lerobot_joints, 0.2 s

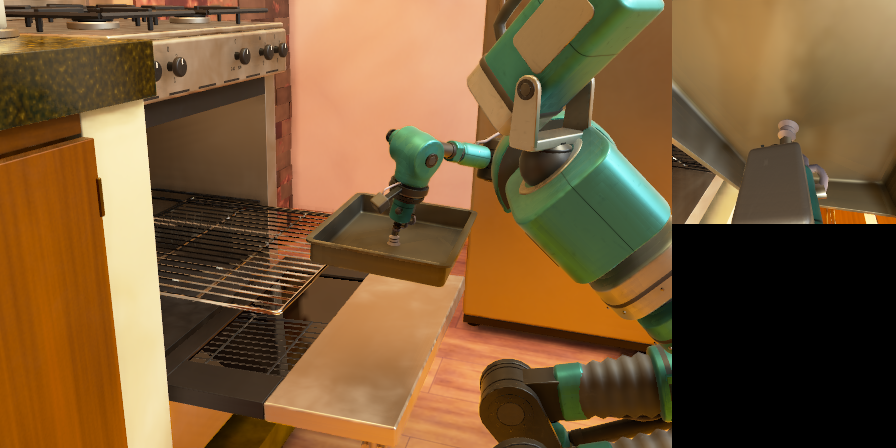R joints 63 77 -7 135 -106 99 -32, 393 -281 574, 23 -8 -97, -94 23 -25, 0. Torso joints 59. Camera 326 875 1006, 14 -94 -32, -99 -15 1
{"j1.pos": 62.6, "j2.pos": 77.0, "j3.pos": -6.5, "j4.pos": 134.7, "j5.pos": -105.7, "j6.pos": 99.4, "j7.pos": -32.0, "grip.pos": 0, "t1.pos": 59.3}

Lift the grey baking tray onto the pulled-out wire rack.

{"j1.pos": 74.8, "j2.pos": 70.0, "j3.pos": -15.5, "j4.pos": 126.1, "j5.pos": -110.9, "j6.pos": 103.1, "j7.pos": -37.7, "grip.pos": 0, "t1.pos": 58.6}
